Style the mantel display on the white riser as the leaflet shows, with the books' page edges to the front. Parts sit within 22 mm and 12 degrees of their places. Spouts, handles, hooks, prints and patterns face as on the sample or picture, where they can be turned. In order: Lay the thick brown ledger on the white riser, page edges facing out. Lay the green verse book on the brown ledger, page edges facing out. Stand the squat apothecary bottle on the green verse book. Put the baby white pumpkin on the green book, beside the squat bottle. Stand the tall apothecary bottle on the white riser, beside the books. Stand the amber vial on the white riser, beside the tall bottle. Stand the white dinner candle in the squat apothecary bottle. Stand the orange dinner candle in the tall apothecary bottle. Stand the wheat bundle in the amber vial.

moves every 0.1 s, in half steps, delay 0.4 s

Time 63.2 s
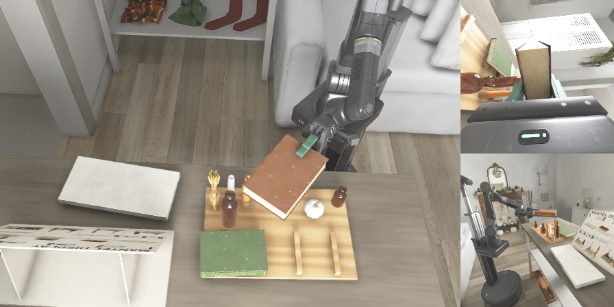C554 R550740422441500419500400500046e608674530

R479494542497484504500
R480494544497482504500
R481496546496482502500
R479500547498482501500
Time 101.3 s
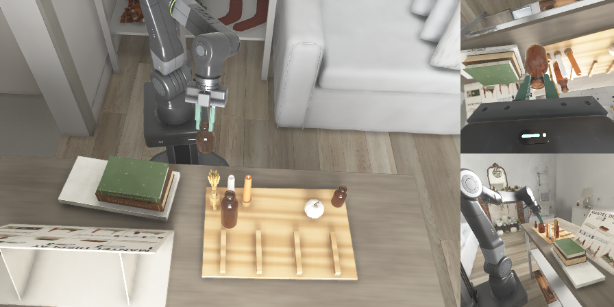C554 R484742447492590457598499479026e441675548

R417514433498532501500
R429516433501528502500
R452520451501520502500
R474524471498512501500
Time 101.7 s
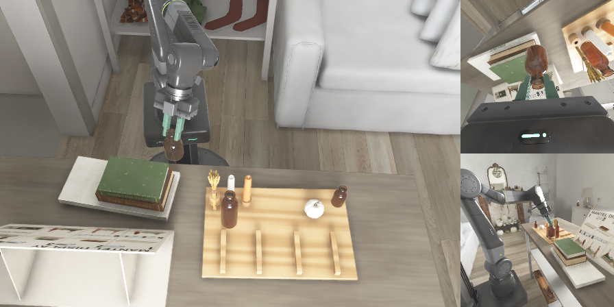C554 R463742440483591461591499458026e446674547

R490514489
R496504497
hold
hold
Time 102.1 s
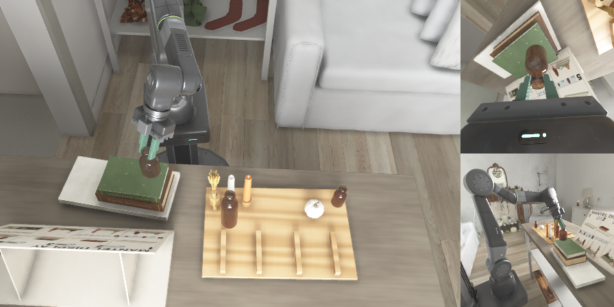C554 R447745426474591466579500439026e452673534

hold
hold
R500500500
R502500499
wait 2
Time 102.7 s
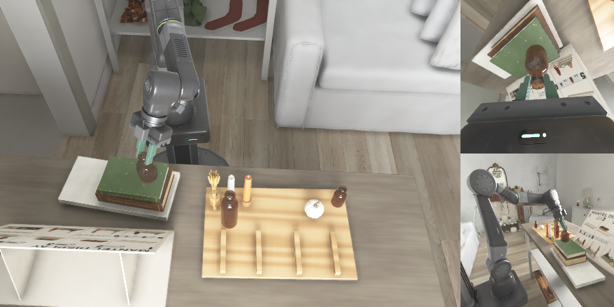C554 R445748424473590466577500436026e452674532

hold
R503508501
R504514500
R504516500499500503500
R503514501
hold
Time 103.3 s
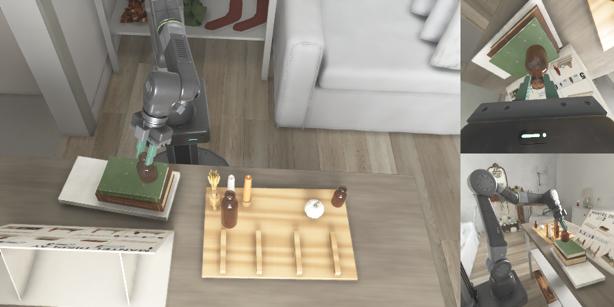C554 R445748423473590466577500436026e452674532

hold
hold
R501506502500500500540
R501500502500500500540
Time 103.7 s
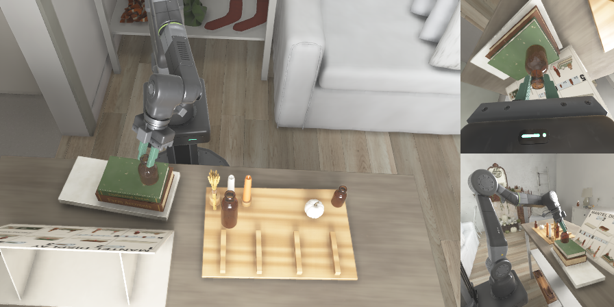C554 R446750423471589466577500436026e453674531

R500500500502500499540
R500500500502500499540
R500500500500500500537
R502496504
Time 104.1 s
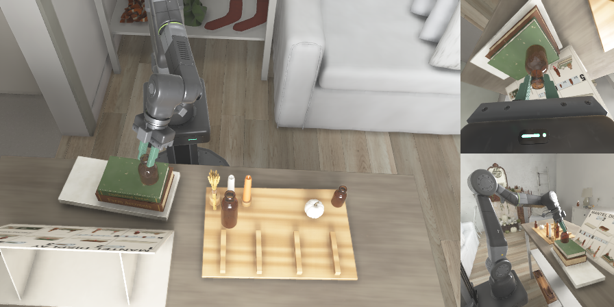C554 R446750423471589465577500436026e453674531

R506480508
R516462514
R542450516498500496500
R571448515497500490500
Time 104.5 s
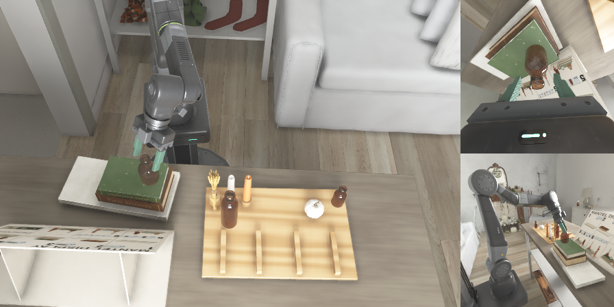C554 R446750423472590466577500436066e453674531

R594460507497500486500
R606474501499500485500
R614486497501500484500
R617492495501502484500
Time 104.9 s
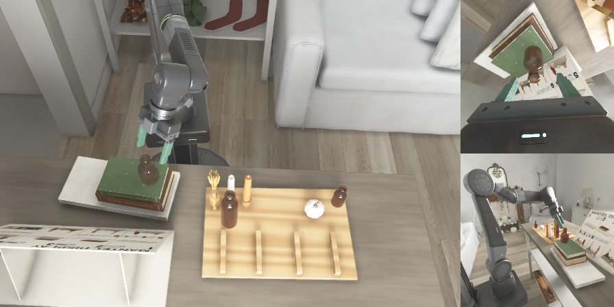C554 R453742426473590465577498436080e452673534

R616496493503504485500
R616500493506504486500
R613504493506506486500
R613510493507508487500
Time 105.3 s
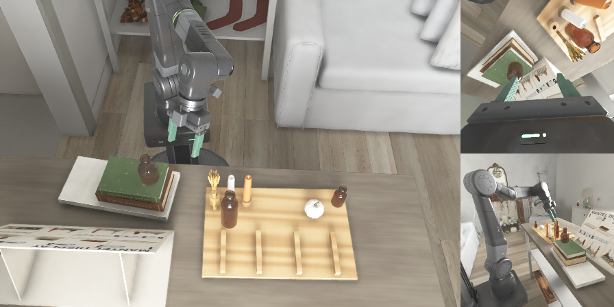C554 R473737426482592464576490436080e453673533

R613514491509510486500
R612520489510512488500
R609524488511514490500
R606530487511516490500
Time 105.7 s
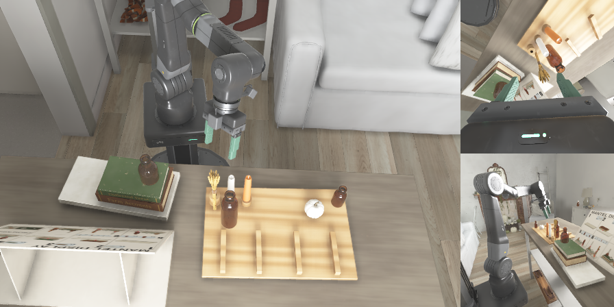C554 R501737425491594469572484432080e460674525

R603536485511518490500
R601540481511520492500
R595548480511522492500
R592554477511524492500
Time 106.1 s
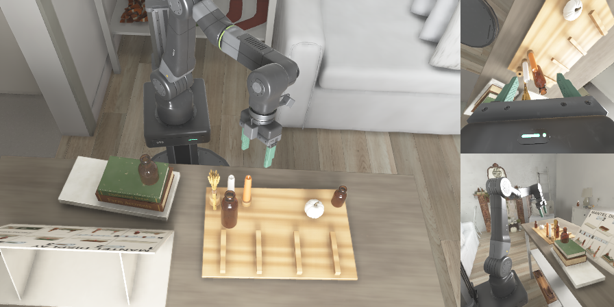C554 R523741423495597476565485426080e474678513

R584560474512526494500
R579566474513526495500
R572568474513524495500
R561566475512524496500
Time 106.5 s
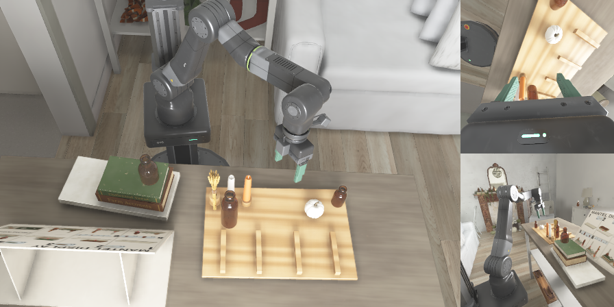C554 R548751418498599486550489414080e490687501

R542552480507520496500
R524534490505512497500
R509512495
hold
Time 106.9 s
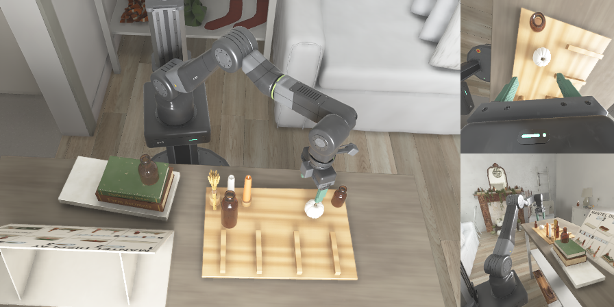C554 R566766412499600496532497405080e506702488

hold
R497498504
R497502504
R496512502
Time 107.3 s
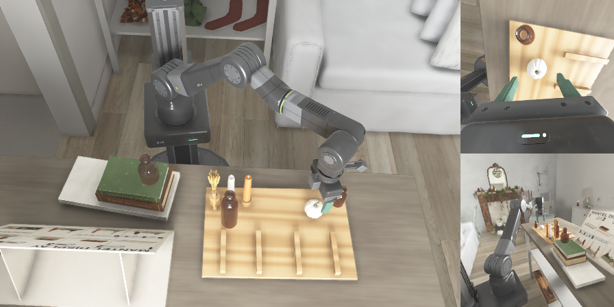C554 R571773409500600500524500403080e513711482

R496526502500502500500
R496546502
R497558504
R496552505
R496542505
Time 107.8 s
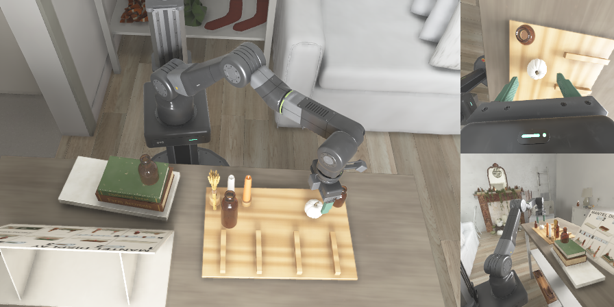C554 R571774410500600500524500403080e513711482

R496530502
R496522502
R496512502
hold
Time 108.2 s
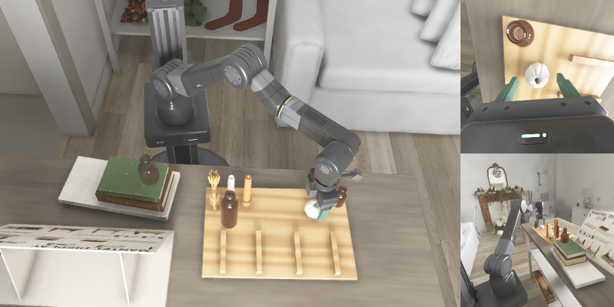C554 R571785410500600500524500403080e513712482

hold
hold
hold
hold
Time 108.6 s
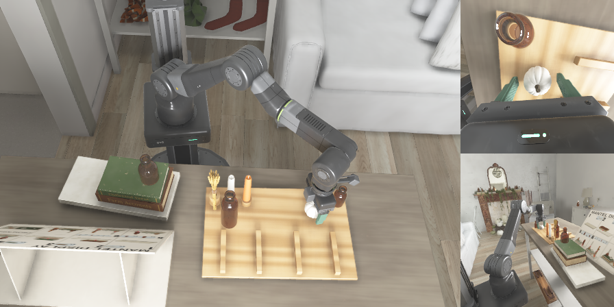C554 R570791410500600500524500403080e514713481

R496496502
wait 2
R497498504
hold
R496496502499500498468
hold
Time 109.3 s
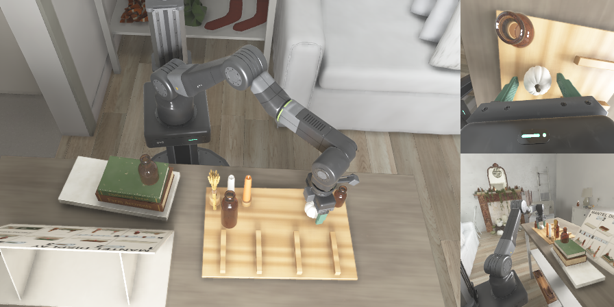C554 R570791410500600500524500403080e514713481

R496498502500500500500
hold
hold
hold
hold
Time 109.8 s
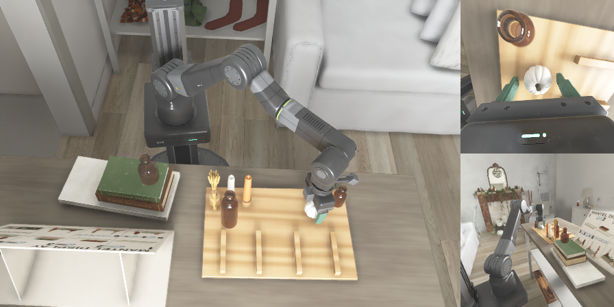C554 R570790410501600500524500403068e513712482

hold
R495482507500496500500
R487464514500492500500
R468456530500482500500
R451458544500470500500
R441460551500464500500
R436462551500464500500
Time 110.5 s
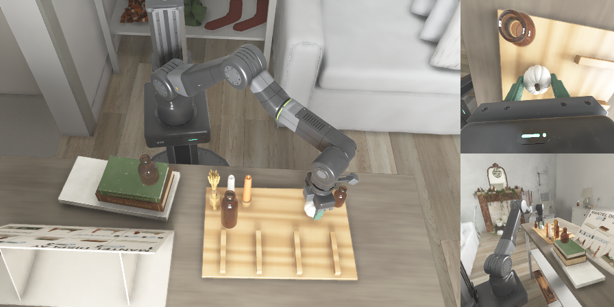C554 R570790410500600500524500403054e513712482

R433464549500464500500
R432466547500464500500
R428468544501464502500
R427470542501464502500
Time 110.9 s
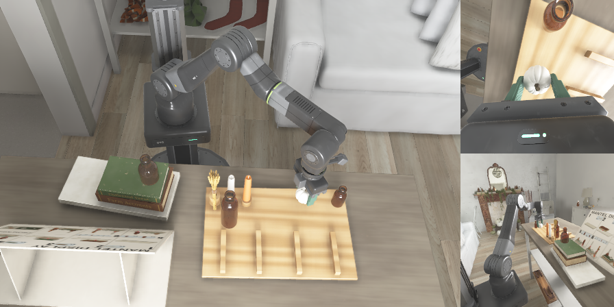C554 R561781418500600500543500410054e504700489

R424472540503464501500
R423474538502462499500
R422474536500462500500
R421476534500464500500
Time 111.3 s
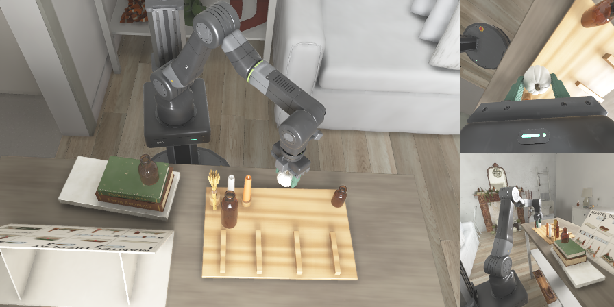C554 R546774428500600500566499425054e492689499

R420478533501464502500
R419480531501464502500
R417482527500464500500
R416482526500464500500
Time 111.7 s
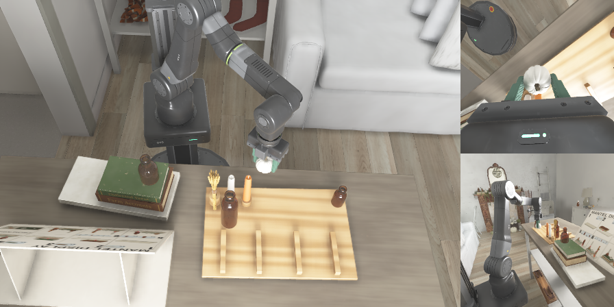C554 R532769435501600500583499444054e479681509

R415484524501462502500
R416486521499462503500
R417486518498464501500
R414486518500464500500
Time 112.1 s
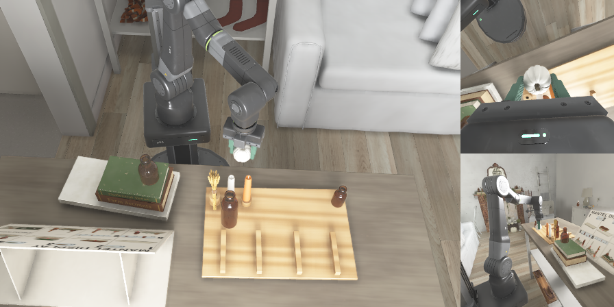C554 R512764443501600500596499472054e467676518

R414490516501462502500
R414492513501462502500
R414492509500464500500
R413492507500464500500
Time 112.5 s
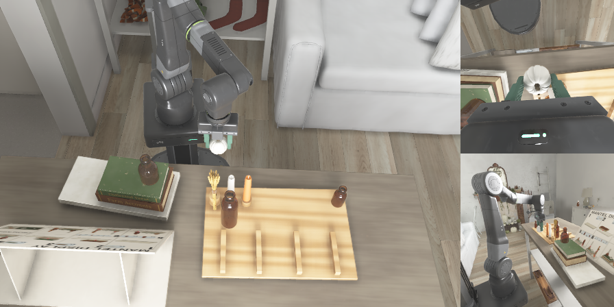C554 R494761447500600500600500500054e457674527

R414494504501464502500
R415496501499462503500
R414498495499462503500
R412498492501464502500
